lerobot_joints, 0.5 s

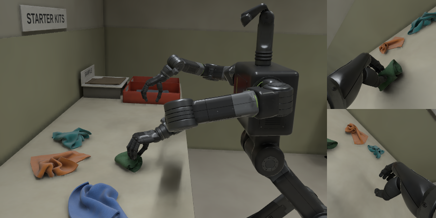R joints 59 75 -46 123 64 -70 38, 455 -311 202, 9 1 -100, 99 15 9, 40, tips 15 19 124, 21 74 125, 4 74 125, -13 75 122, -28 77 109. L joints 86 15 -116 105 19 -94 120, 515 40 53, 41 10 -91, -88 -22 -42, 7, tips 16 -32 125, 21 -54 126, 3 -54 126, -13 -48 122, -27 -49 109. Torso joints 281. Base. Camera 408 1170 602, -1 -96 -29, -100 0 4
{"right_j1.pos": 59.2, "right_j2.pos": 74.9, "right_j3.pos": -46.0, "right_j4.pos": 123.4, "right_j5.pos": 63.7, "right_j6.pos": -70.1, "right_j7.pos": 38.0, "right_grip.pos": 41, "right_thumb_x.pos": 15.1, "right_thumb_y.pos": 19.4, "right_thumb_z.pos": 124.0, "right_index_x.pos": 20.7, "right_index_y.pos": 73.8, "right_index_z.pos": 125.1, "right_middle_x.pos": 4.1, "right_middle_y.pos": 74.3, "right_middle_z.pos": 125.0, "right_ring_x.pos": -12.8, "right_ring_y.pos": 74.9, "right_ring_z.pos": 121.7, "right_little_x.pos": -27.6, "right_little_y.pos": 77.3, "right_little_z.pos": 108.7, "left_j1.pos": 86.4, "left_j2.pos": 14.5, "left_j3.pos": -115.6, "left_j4.pos": 105.0, "left_j5.pos": 18.9, "left_j6.pos": -93.8, "left_j7.pos": 120.2, "left_grip.pos": 7, "left_thumb_x.pos": 15.7, "left_thumb_y.pos": -32.1, "left_thumb_z.pos": 124.9, "left_index_x.pos": 21.1, "left_index_y.pos": -54.5, "left_index_z.pos": 126.4, "left_middle_x.pos": 3.4, "left_middle_y.pos": -53.8, "left_middle_z.pos": 126.0, "left_ring_x.pos": -12.9, "left_ring_y.pos": -48.3, "left_ring_z.pos": 122.3, "left_little_x.pos": -27.3, "left_little_y.pos": -49.1, "left_little_z.pos": 109.0, "t1.pos": 280.8, "forward.pos": 0.0, "left.pos": 0.0, "turn_left.pos": 0.0}

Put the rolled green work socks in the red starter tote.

{"right_j1.pos": 59.0, "right_j2.pos": 74.9, "right_j3.pos": -46.1, "right_j4.pos": 123.4, "right_j5.pos": 63.6, "right_j6.pos": -69.9, "right_j7.pos": 38.0, "right_grip.pos": 41, "right_thumb_x.pos": 15.2, "right_thumb_y.pos": 19.2, "right_thumb_z.pos": 124.0, "right_index_x.pos": 20.6, "right_index_y.pos": 74.4, "right_index_z.pos": 124.8, "right_middle_x.pos": 4.1, "right_middle_y.pos": 74.0, "right_middle_z.pos": 124.7, "right_ring_x.pos": -12.7, "right_ring_y.pos": 74.9, "right_ring_z.pos": 121.6, "right_little_x.pos": -27.5, "right_little_y.pos": 77.3, "right_little_z.pos": 108.7, "left_j1.pos": 92.3, "left_j2.pos": 14.7, "left_j3.pos": -110.2, "left_j4.pos": 104.9, "left_j5.pos": 25.9, "left_j6.pos": -93.2, "left_j7.pos": 114.3, "left_grip.pos": 0, "left_thumb_x.pos": 16.7, "left_thumb_y.pos": -52.9, "left_thumb_z.pos": 117.8, "left_index_x.pos": 20.0, "left_index_y.pos": -41.7, "left_index_z.pos": 121.5, "left_middle_x.pos": 4.1, "left_middle_y.pos": -46.5, "left_middle_z.pos": 122.4, "left_ring_x.pos": -12.6, "left_ring_y.pos": -47.0, "left_ring_z.pos": 121.8, "left_little_x.pos": -27.4, "left_little_y.pos": -49.8, "left_little_z.pos": 108.9, "t1.pos": 282.0, "forward.pos": 0.0, "left.pos": 0.1, "turn_left.pos": 0.0}
